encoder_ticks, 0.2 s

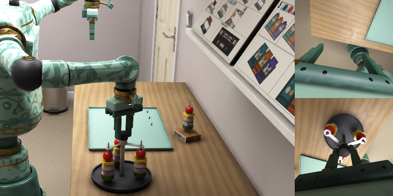R joints 99 75 -95 100 -123 106 48, 436 -442 160, 0 0 -100, -84 -55 0, 31. L joints 107 75 -75 124 162 -141 107, 347 342 303, 0 0 -100, 0 -100 0, 110. Torso joints 360. Base. Camera 312 -1795 771, 13 93 -34, 99 -12 5
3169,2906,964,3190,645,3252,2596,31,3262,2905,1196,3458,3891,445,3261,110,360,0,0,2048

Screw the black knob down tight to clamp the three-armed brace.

3140,2904,999,3187,642,3256,2888,0,3261,2905,1196,3457,3890,445,3259,110,360,0,0,2048
